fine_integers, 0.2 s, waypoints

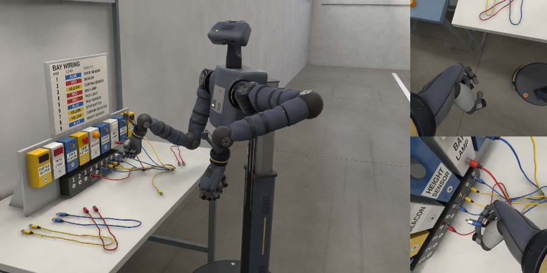R 534 -213 123, 71 24 -67, -31 -74 -60, 2, tips 18 34 106, 19 58 108, 7 45 62, -10 43 56, -22 42 51. L 310 492 209, -50 -21 -84, -84 -12 53, 11, tips 17 -29 107, 18 -65 107, 7 -44 74, -10 -41 66, -21 -39 59. Base. Camera 797 1677 803, -33 -90 -29, -94 34 2
53449,-21319,12347,-23852,7428,-9028,226,1760,3412,10570,1857,5796,10777,671,4479,6208,-1041,4252,5586,-2193,4210,5056,31016,49175,20921,20075,-16735,-3474,1067,1747,-2873,10673,1753,-6491,10738,661,-4388,7405,-965,-4054,6556,-2108,-3921,5948,0,0,0

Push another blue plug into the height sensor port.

53604,-24478,14313,-22432,9332,-9238,0,1861,4260,10139,2041,4783,10236,673,4482,6199,-1063,4283,5574,-2128,4130,5075,31006,49126,20937,20079,-16736,-3476,1054,1671,-2927,10602,1707,-6549,10683,659,-4396,7423,-969,-4063,6569,-2085,-3913,5940,5,-7,0
